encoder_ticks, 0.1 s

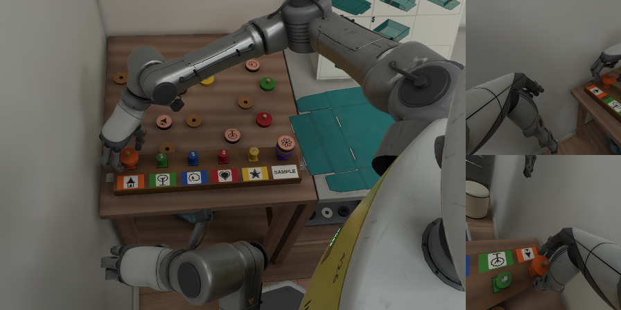R joints 48 50 -64 100 82 -47 -30, 605 -149 845, 1 0 -100, 19 98 0, 49, tips 13 18 134, 26 83 136, 6 84 135, -11 43 71. L joints 2 7 -57 134 -34 -105 80, 410 46 926, 19 -29 -94, -86 -51 -2, 104, tips 9 10 133, 25 -112 135, 6 -113 135, -11 -113 131. Torso joints 791. Base. Camera 202 209 1718, 19 -48 -86, -88 -47 7
2590,2619,1323,3190,2984,1510,1710,49,13,18,134,26,83,136,6,84,135,-11,43,71,2067,2128,1404,3568,1664,855,2954,104,9,10,133,25,-112,135,6,-113,135,-11,-113,131,791,0,0,2048

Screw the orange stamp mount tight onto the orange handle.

2590,2618,1323,3189,2983,1510,1714,48,13,19,134,26,81,136,7,82,135,-11,44,71,2067,2128,1405,3568,1664,855,2954,104,9,10,133,25,-112,135,6,-113,135,-11,-113,131,791,0,0,2048
